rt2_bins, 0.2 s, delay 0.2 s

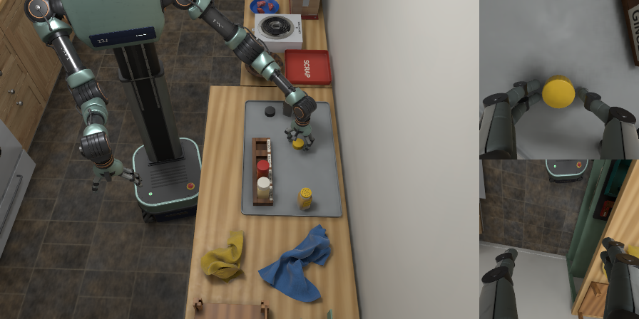R 612 -99 1136, 0 0 -100, 0 100 0, 126, tips 0 -75 146, 12 74 147, -12 74 147. L 407 627 885, 0 0 -100, -69 -72 0, 57, tips 0 38 145, 12 -37 146, -12 -37 147. Base. Camera 1363 173 2309, -54 11 -83, 21 98 -1

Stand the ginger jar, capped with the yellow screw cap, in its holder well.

0 128 128 128 128 128 128 0 128 128 128 128 128 128 128 128 128 128 128 128 128 128 128 171 128 125 128 128 131 128 128 131 128 128 128 128
